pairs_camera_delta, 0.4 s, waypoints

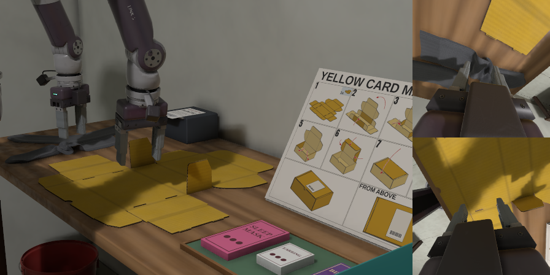R -141 37 1330, -10 91 41, 87 -12 47, 69. L -353 -16 1678, 1 97 26, -60 21 -77, 50. Base. Camera 475, -1 -97 -26

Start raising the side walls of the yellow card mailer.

R: position x=+46 y=+21 z=-59 rotation rx=-4.8 ry=+27.4 rz=+9.2 grip=-3 | L: position x=+16 y=+5 z=-39 rotation rx=-2.0 ry=-26.0 rz=-6.9 grip=+3 | base forward=+0 left=+0 turn_left=+0.0
